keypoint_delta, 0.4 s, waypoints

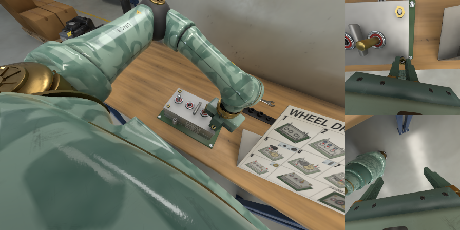R 445 409 -355, 0 100 -1, 77 -1 -64, 110. L 167 423 190, 0 100 0, 68 0 -73, 16. Base. Head 40 60. Camera 539, 0 87 50, 100 0 0

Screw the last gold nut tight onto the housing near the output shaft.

R500500500 L500507499489499514510499491 B501500500
